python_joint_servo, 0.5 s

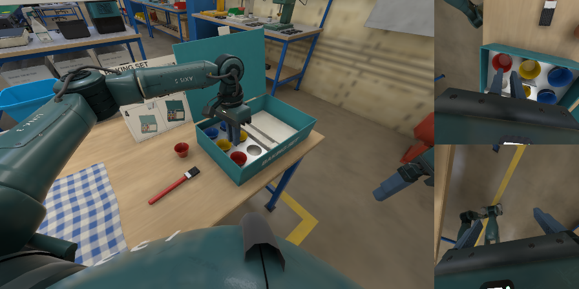R joints 63 81 -46 130 -83 105 -131, 321 -329 204, 1 0 -100, 0 -100 0, 110. L joints 87 22 -86 84 -82 88 17, 479 38 143, -12 -15 -98, 69 70 -20, 16. Torso joints 370. Base. Head 12 46. Camera 108 16 500, 68 14 -72, 20 -98 0
right.servo_j([1.092, 1.411, -0.803, 2.268, -1.442, 1.834, -2.295])
right.gripper.move(0.110)
left.servo_j([1.524, 0.376, -1.498, 1.458, -1.438, 1.543, 0.300])
left.gripper.move(0.016)
torso.move(0.370)
base.move(0.000, 0.000, 0.000)
head.move(0.201, 0.800)

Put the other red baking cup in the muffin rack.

left.servo_j([1.533, 0.474, -1.499, 1.600, -1.491, 1.546, 0.010])
